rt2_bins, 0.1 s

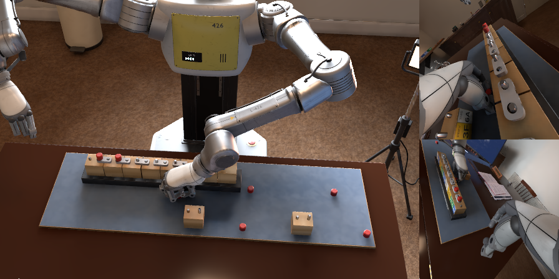R 559 -450 181, 0 0 -100, 76 65 0, 16, tips 16 28 123, 17 74 124, 6 47 80, -11 43 71. L 623 -39 12, 0 -4 -100, -18 98 -4, 6, tips 17 -35 121, 19 -65 123, 7 -49 67, -11 -47 60. Base. Camera 1442 102 1116, -69 -5 -72, -7 100 1

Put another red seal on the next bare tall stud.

0 128 128 128 128 128 128 216 128 128 128 128 128 128 128 128 128 128 128 128 129 127 133 128 128 128 255 128 128 128 128 128 128 128 128 128 128 128 128 128 128 128
